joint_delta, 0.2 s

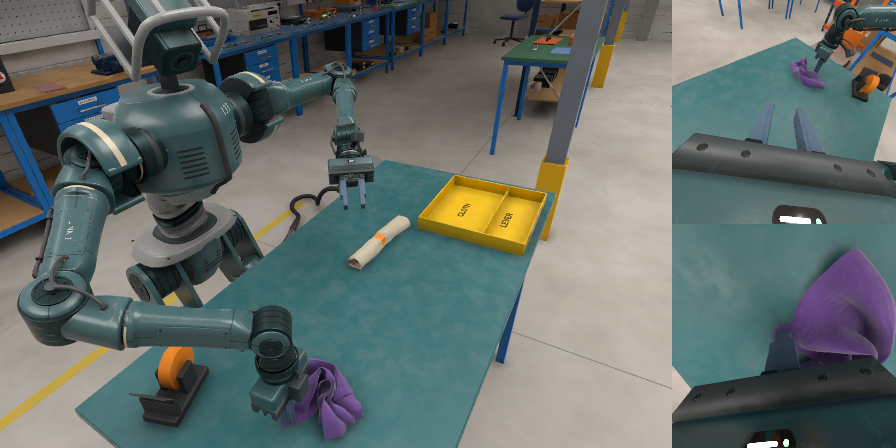R joints 69 47 -86 83 -103 77 30, 506 -278 15, 1 0 -100, -13 99 0, 0. L joints 104 79 -122 136 -109 14 8, 402 147 207, 51 -73 -47, -82 -57 -1, 30. Torso joints 418. Base. Camera 847 -593 693, -47 70 -53, 84 53 -5

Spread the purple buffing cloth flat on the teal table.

R500505506493514501484515 L500500500500501500499500 B500500500
